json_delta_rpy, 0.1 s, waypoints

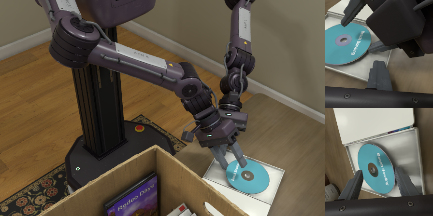R 635 -96 38, 63 7 -77, -77 -8 -64, 57. L 577 -65 17, 41 -70 -58, -86 -50 -1, 0. Camera 1002 -741 828, -54 55 -64, 71 70 0

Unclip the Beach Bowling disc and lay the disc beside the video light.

{"right": {"position": {"x": 0.0, "y": -0.1, "z": 0.5}, "rotation": {"roll": 0.1, "pitch": -2.4, "yaw": 0.1}}, "left": {"position": {"x": -4.3, "y": 1.7, "z": -9.4}, "rotation": {"roll": 0.9, "pitch": 0.9, "yaw": -0.9}}}
